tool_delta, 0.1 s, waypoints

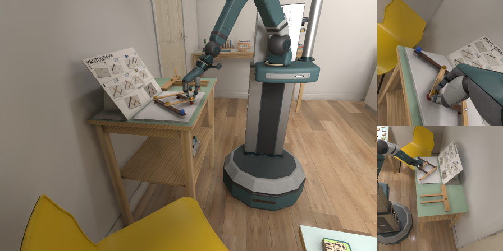R -8 321 940, -6 100 -2, -93 -6 -37, 4, tips 14 33 125, 16 60 126, 7 44 71. Base. Camera 1174, -3 46 89, 100 7 0

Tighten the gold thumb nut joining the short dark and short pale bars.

R500500500500500500501t502497500i499503500m500500500 B500500501
